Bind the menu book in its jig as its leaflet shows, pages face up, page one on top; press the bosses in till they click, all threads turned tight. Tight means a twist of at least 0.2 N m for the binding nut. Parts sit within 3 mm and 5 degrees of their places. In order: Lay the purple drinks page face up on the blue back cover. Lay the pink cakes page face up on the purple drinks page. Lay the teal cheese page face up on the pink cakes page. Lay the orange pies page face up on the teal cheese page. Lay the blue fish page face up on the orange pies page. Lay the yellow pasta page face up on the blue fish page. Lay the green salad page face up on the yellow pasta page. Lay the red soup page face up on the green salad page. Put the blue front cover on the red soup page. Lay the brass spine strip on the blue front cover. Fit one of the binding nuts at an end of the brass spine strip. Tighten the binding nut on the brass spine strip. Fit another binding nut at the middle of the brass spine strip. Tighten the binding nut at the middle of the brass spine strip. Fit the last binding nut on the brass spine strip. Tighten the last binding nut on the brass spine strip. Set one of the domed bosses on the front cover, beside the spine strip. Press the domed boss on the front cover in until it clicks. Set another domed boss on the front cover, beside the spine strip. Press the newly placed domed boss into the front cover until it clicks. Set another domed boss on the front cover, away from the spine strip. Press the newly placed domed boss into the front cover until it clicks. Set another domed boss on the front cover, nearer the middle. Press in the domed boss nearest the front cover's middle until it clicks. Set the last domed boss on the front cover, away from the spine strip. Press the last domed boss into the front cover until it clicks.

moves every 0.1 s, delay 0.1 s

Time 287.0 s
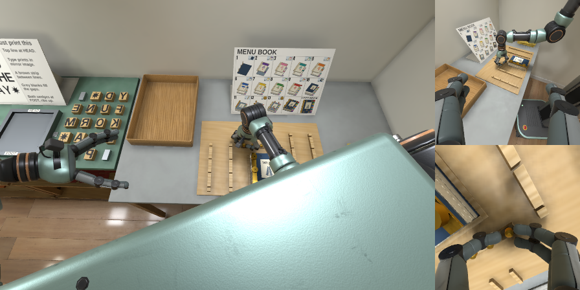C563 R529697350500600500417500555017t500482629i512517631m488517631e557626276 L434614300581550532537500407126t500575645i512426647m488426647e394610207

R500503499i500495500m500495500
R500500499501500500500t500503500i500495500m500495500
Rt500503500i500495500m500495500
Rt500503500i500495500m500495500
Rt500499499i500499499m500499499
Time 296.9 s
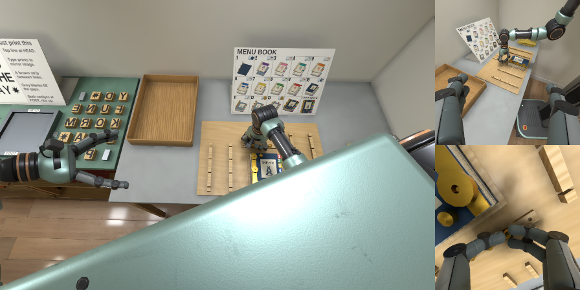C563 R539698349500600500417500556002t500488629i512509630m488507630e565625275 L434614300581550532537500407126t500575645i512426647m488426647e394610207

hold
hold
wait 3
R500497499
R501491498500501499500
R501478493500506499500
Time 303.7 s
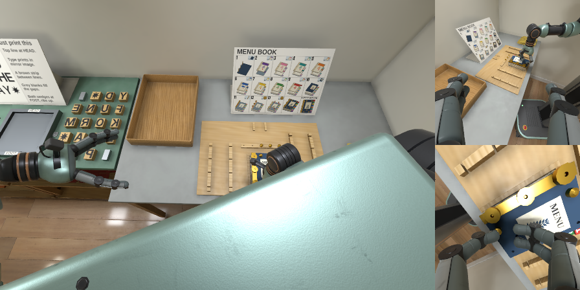C563 R545683307500600499542500591023t500477634i512517630m488517631e581617237 L434614301581550532537500407126t500575645i512426647m488426647e394611207

R505492555500457501500t500504496
R507500564500451500500t500504496
R507502565500449500500t500503498
R505508556500451500500
R504519546500451500500
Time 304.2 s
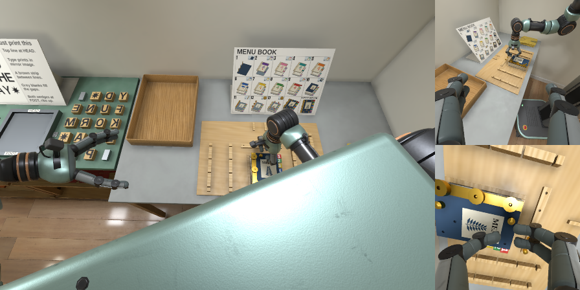C563 R548683338500600499458501591018t500482630i512517630m488517631e581621266 L434614300581550532537500407126t500575645i512426647m488426647e393610207

R504528533500456500500
R503531520501466500500
R501529509501478500500
R500517502501489500500
hold
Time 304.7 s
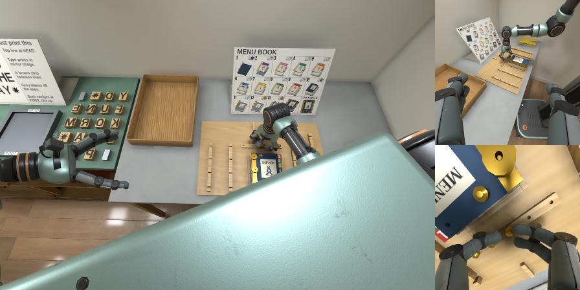C563 R549697349501600499418501557018t500482630i512517630m488517631e574623275 L434614300581550532537500407126t500575645i512426647m488426647e393610207

hold
R500499498
hold
hold
R500501499500500501500t500505499i500495500m500495500
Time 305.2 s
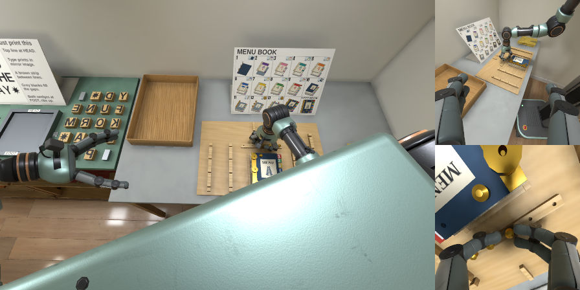C563 R549697349501600500417501556018t500482630i512517630m488517631e574623275 L434614300581550532537500407126t500575645i512426647m488426647e394610207

R500502499
R500501499501500501500t500504500i500495500m500495500
R500500500t500503500i500495500m500495500
Rt500503500i500495500m500495500
Rt500504500i500495500m500495500
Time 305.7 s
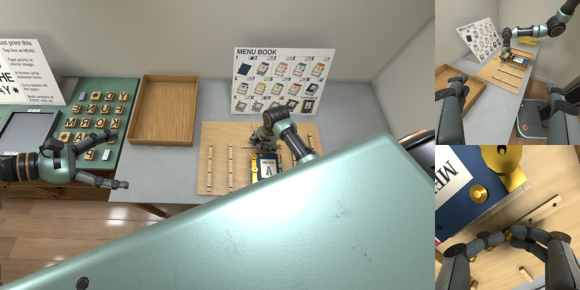C563 R549698349499600500417499556005t500488630i512510631m488510631e574623275 L434614300581550532537500407126t500575645i512426647m488426647e393610207

Rt500498500i500495500m500500499
Rt500501499i500499499m500498499
Rt500503497i500499498m500497498
Rt500503498m500498499
Rt500503499m500497499
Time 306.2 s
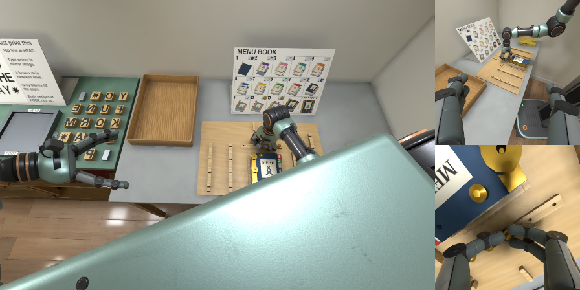C563 R549698349499600500417499556004t500488629i512508630m488509631e574623275 L434614300581550532537500407126t500575645i512426647m488426647e394610207

hold
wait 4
Ri500498499
hold
Rt500503498
hold
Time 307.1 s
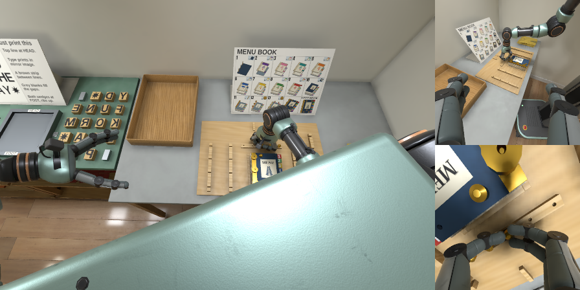C563 R549698349499600500417499556003t500488629i512508630m488509631e574623275 L434614300581550532537500407126t500575645i512426647m488426647e394610207

R501499499
R501496499m500496498
R501491498
R501480494
R503472485500500499500
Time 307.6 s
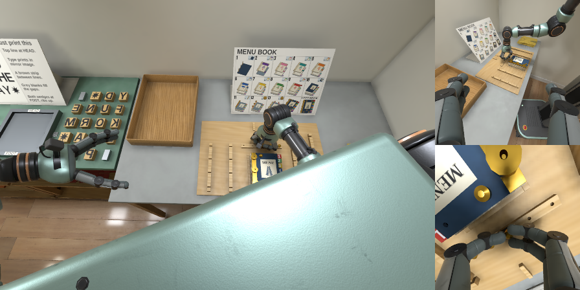C563 R549694348499600500417499556002t500489629i512508630m488508631e576622273 L434614300581550532537500407126t500575645i512426647m488426647e394610207

R507473465
R511480446t500503499i500497499
R512489437
R513495433
R512499435
